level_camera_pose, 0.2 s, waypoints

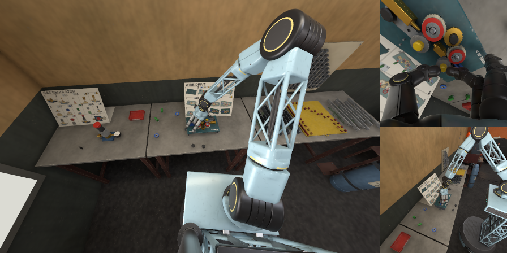R 64 822 624, -14 98 17, -63 4 -78, 10, tips 0 -18 158, 30 101 174, 0 15 160, -30 96 176. Base. Camera 1770, 0 83 56, 100 0 0
R516706406486598517437504422010t500500500i500500500m500500500r500500500 B500500500

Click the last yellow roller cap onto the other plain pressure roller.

R516707406486598517437504422000t500511494i500501500m500483490
